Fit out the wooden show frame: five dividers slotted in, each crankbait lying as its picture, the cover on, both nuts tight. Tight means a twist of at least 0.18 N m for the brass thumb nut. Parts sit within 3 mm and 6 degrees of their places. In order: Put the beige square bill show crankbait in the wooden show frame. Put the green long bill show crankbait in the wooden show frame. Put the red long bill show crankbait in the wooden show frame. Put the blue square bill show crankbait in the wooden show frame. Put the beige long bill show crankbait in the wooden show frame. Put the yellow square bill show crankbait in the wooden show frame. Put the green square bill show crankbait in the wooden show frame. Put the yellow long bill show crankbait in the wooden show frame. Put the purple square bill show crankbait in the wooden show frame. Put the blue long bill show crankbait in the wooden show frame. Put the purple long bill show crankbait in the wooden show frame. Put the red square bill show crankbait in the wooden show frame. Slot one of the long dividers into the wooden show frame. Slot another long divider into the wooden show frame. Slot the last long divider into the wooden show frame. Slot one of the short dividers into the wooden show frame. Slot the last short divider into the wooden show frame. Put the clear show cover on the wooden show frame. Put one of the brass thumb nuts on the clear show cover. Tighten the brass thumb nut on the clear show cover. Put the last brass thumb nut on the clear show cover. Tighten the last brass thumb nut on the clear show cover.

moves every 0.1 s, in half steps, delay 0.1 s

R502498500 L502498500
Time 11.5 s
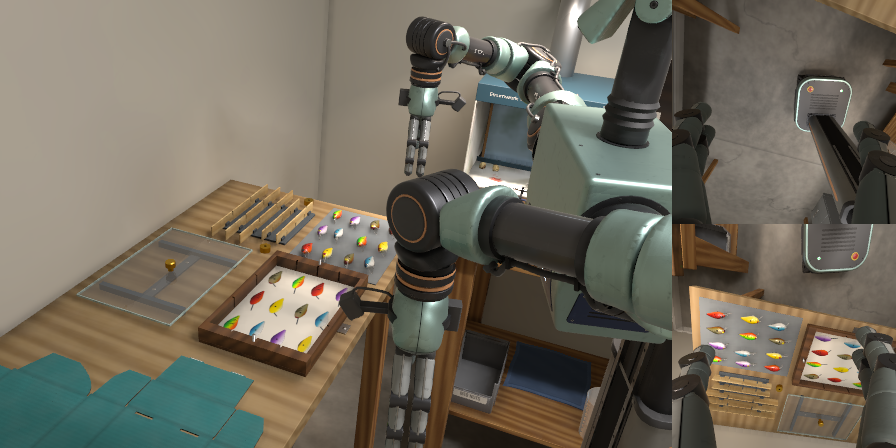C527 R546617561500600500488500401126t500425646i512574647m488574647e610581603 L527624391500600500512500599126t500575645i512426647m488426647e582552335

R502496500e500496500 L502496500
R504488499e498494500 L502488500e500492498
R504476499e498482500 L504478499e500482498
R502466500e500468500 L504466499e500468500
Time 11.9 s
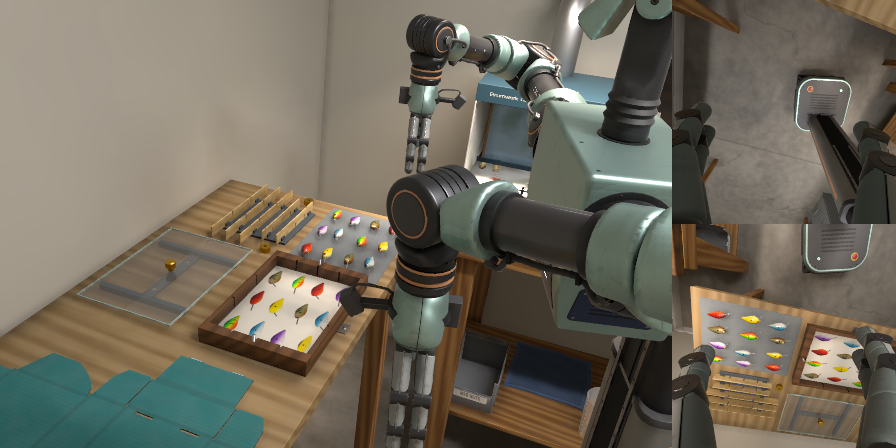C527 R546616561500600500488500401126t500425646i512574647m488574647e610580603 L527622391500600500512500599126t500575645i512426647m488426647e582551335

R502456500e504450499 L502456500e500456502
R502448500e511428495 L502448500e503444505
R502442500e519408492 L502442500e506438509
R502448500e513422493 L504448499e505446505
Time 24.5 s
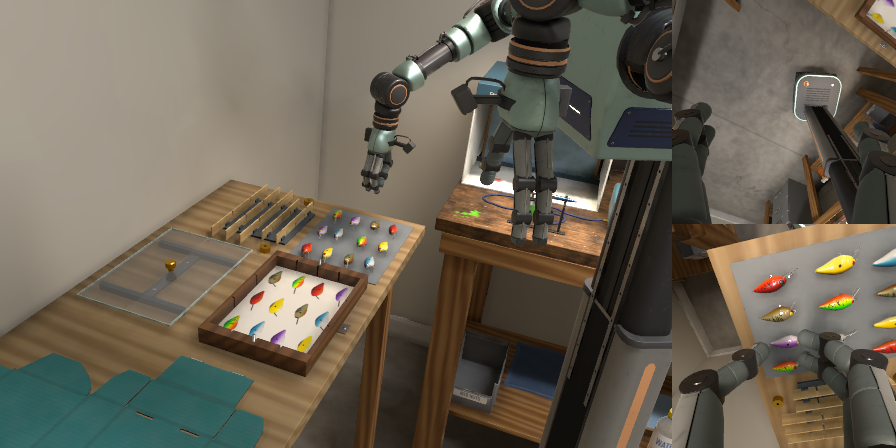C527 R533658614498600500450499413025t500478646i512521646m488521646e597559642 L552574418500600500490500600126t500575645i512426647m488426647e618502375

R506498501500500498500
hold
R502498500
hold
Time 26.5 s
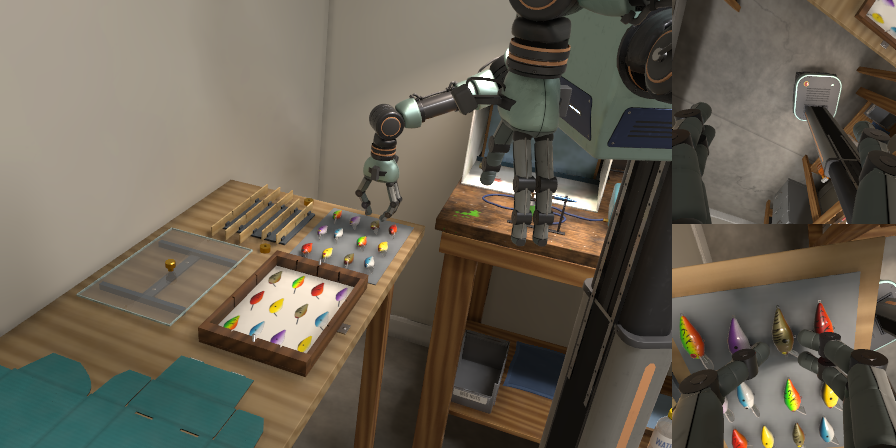C527 R534677614500600500591500459025t500478646i512521646m488521646e608590626 L552574418500600500490500600126t500575645i512426647m488426647e618502375

hold
hold
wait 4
R500498500
hold
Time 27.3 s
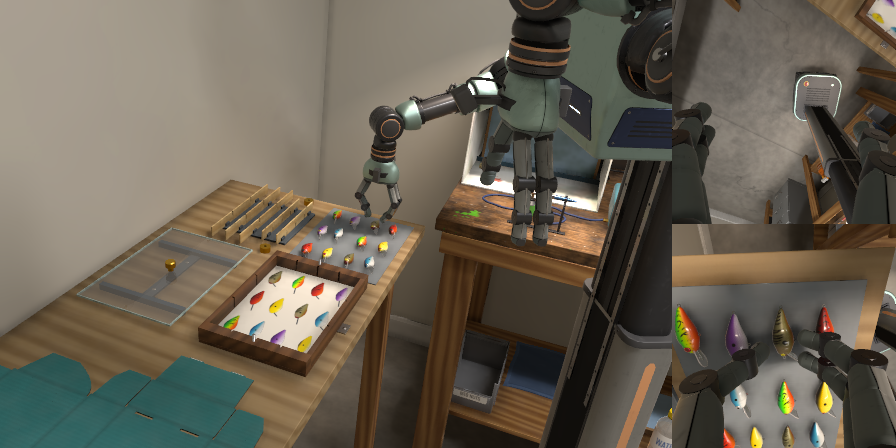C527 R534678614500600500593500464025t500478646i512521646m488521646e608591625 L552574418500600500490500600126t500575645i512426647m488426647e618502375

hold
hold
R502516502500498500500
R503532503
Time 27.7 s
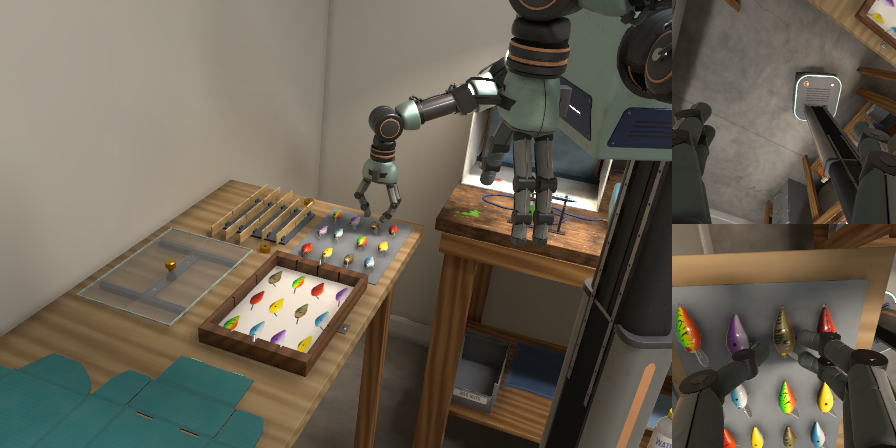C527 R534678614500600500594500465025t500478646i512521646m488521646e608591625 L552574418500600500490500600126t500575645i512426647m488426647e618502375

R502530502
R502520500
hold
hold
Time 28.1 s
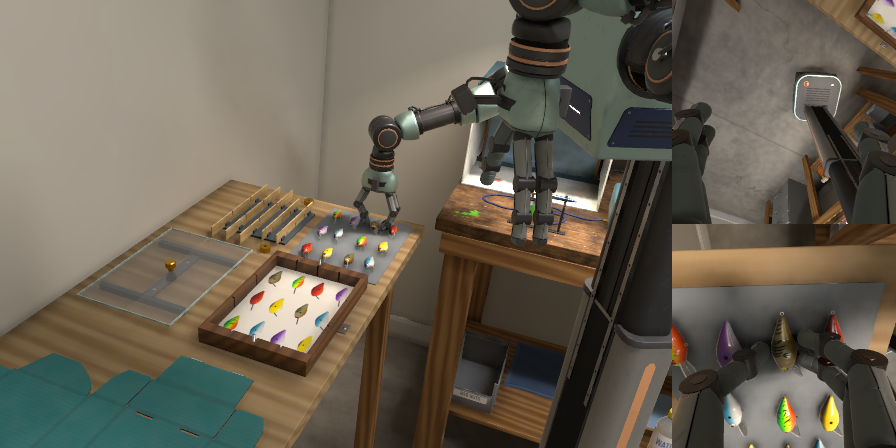C527 R534685615500600500594500465025t500478646i512521646m488521646e608596621 L552574418500600500490500600126t500575645i512426647m488426647e618502375

hold
Rt500506499i500495500m500495500
hold
Rt500506500
R502500500t500499500i500495500m500501500
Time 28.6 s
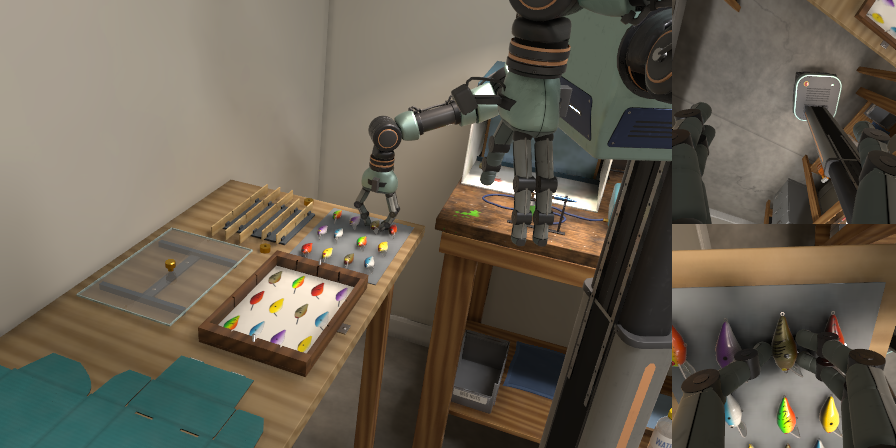C527 R534684615500600500594500465020t500481645i512518647m488518647e608596621 L552574418500600500490500600126t500575645i512426647m488426647e618502375

Rt500501500i500499500m500499500
Rt500506498i500497499m500495499
Rt500512496i500494498m500491498
Rt500511496
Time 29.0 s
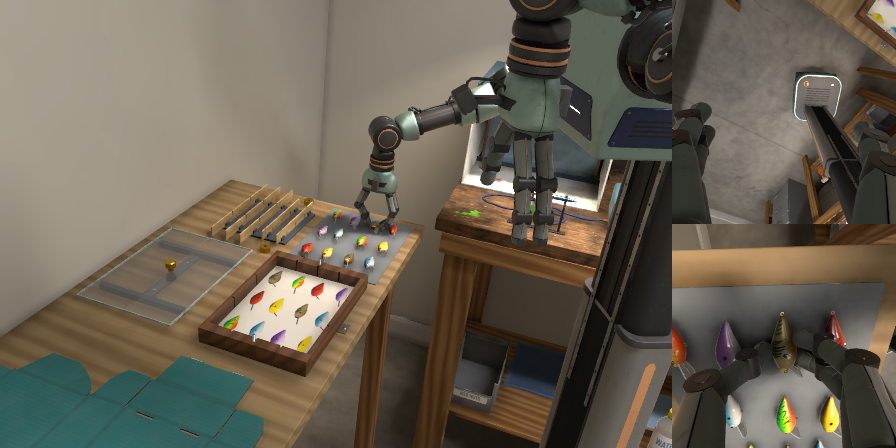C527 R534685615500600500594500465019t500481646i512516647m488518647e608596620 L552574418500600500490500600126t500575645i512426647m488426647e618502375

Ri500493498m500492497
hold
hold
R502478502
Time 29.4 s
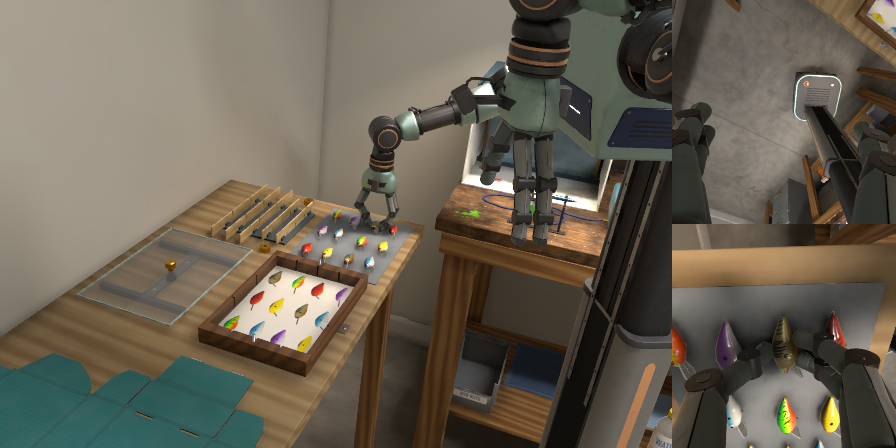C527 R534685615500600500594500465017t500483645i512515646m488517647e608596620 L552574418500600500490500600126t500575645i512426647m488426647e618502375

R500456500
R491440488
R477438468
R452456439
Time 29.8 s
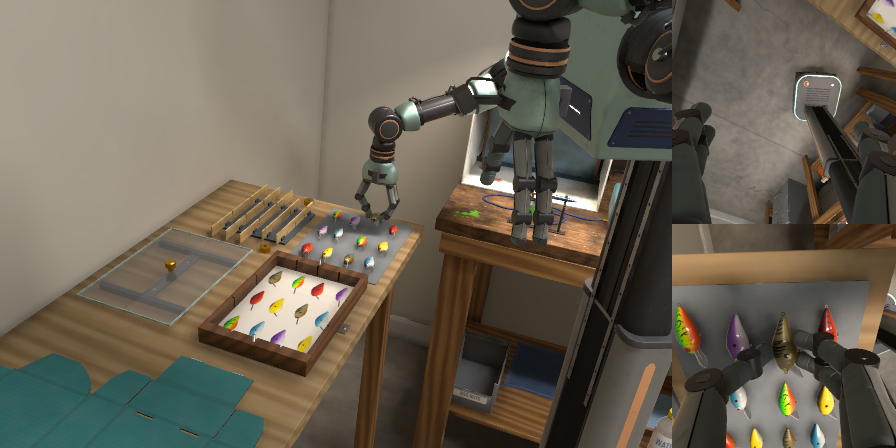C527 R533677614500600500594500465017t500483645i512515647m488517647e607591625 L552574418500600500490500600126t500575645i512426647m488426647e618502375

R432484413
R420496399t500511496i500493497m500491497
R420498397502500500500
R420498399
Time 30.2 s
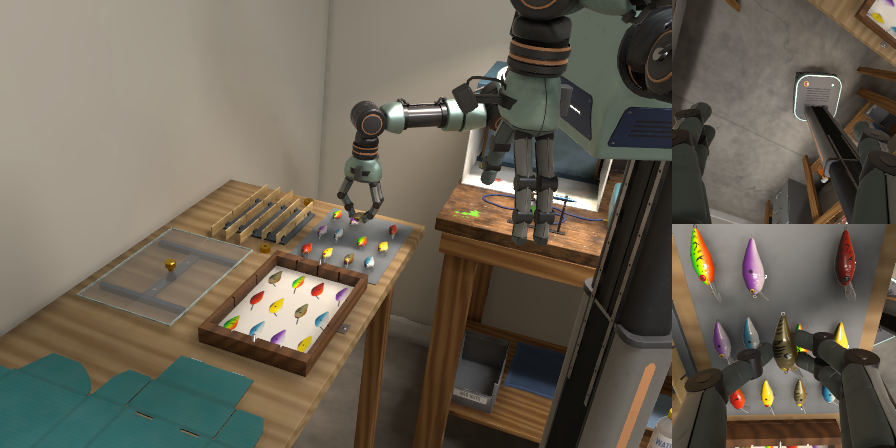C527 R520672597500600499594500465016t500483645i512515647m488517647e599606609 L553574418500600500490500600126t500575645i512426647m488426647e618502375

R423498402
R423498400
R423500402
R421498401t500512496i500492498
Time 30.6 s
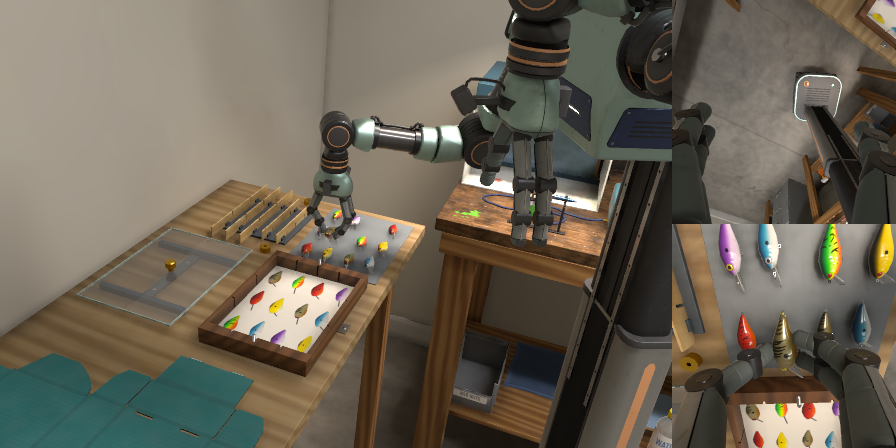C527 R503672575500600500594500465016t500483645i512515646m488517647e583616582 L552574418500600500490500600126t500575645i512426647m488426647e618502375

R424498404t500513495i500491497m500490496
R429504411m500489497
R440510425m500489496
R463520451
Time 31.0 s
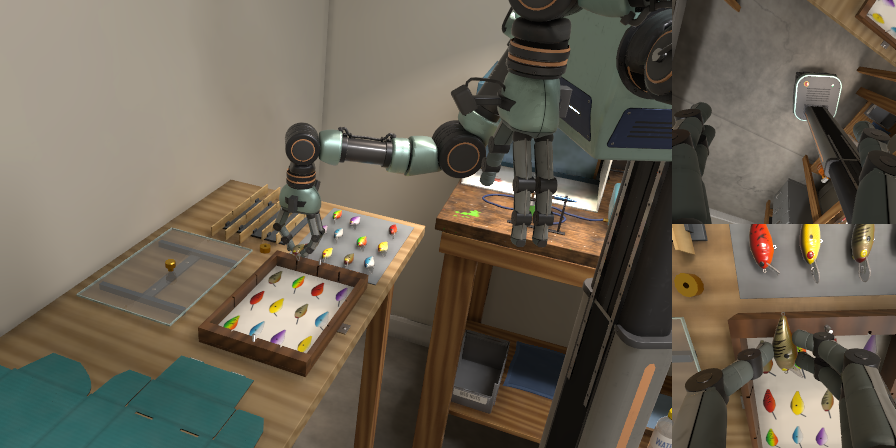C527 R487672554501600501594500465016t500483645i512515646m488517647e566612561 L552574418500600500490500600126t500575645i512426647m488426647e618502375

R485528479
R500522498
hold
hold
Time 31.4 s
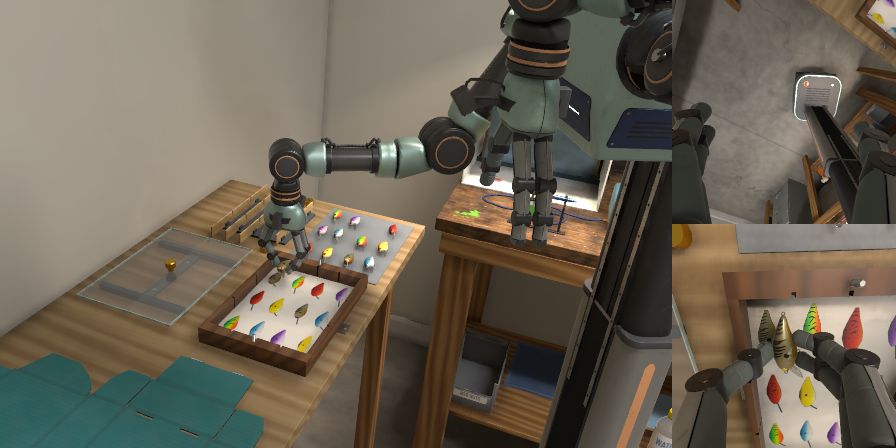C527 R482677546500600501594500465016t500483645i512515646m488517647e560609556 L552574418500600500490500600126t500575645i512426647m488426647e618502375

hold
hold
hold
R501498504
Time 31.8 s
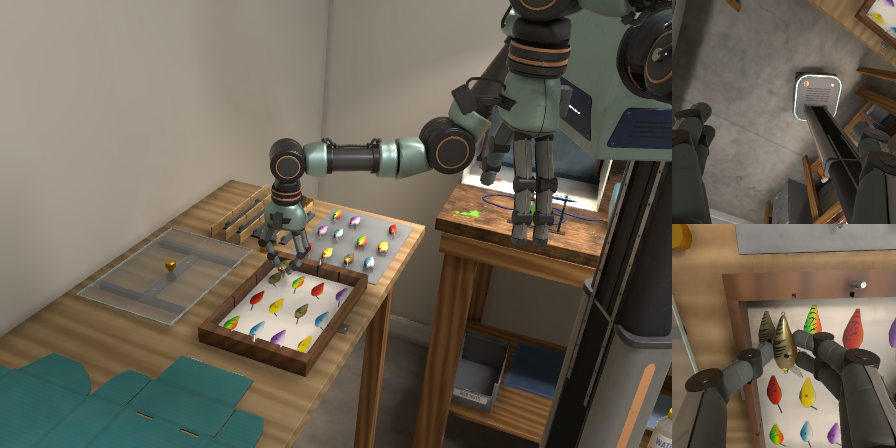C527 R482677546500600500594500465016t500483645i512515646m488517647e560609556 L552574418500600500490500600126t500575645i512426647m488426647e618502375

hold
R501498504
hold
hold
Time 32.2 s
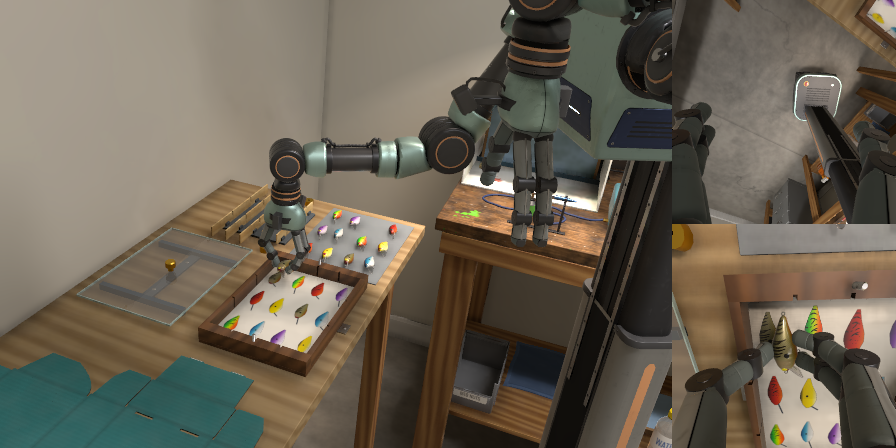C527 R481677547500600500594500465016t500483645i512515646m488517647e560609556 L552574418500600500490500600126t500575645i512426647m488426647e618502375

hold
R500518500
R500534500498498500500
R502530502498496500500
R502518502t500510496i500493497m500492497
